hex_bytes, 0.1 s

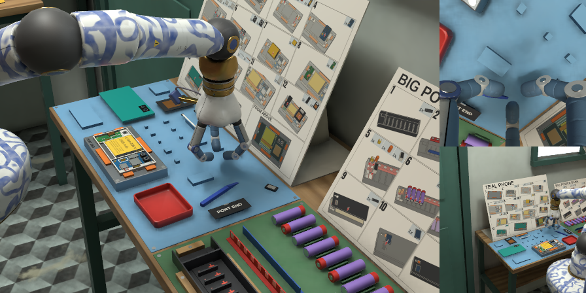R -5 671 1025, -1 100 1, 79 0 61, 23, tips 0 -20 132, 17 10 133, -17 9 133. Base. Camera 717, 0 53 85, 100 0 0

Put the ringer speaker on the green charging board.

6F589381780080186DD69800800800800800800800800800800800800
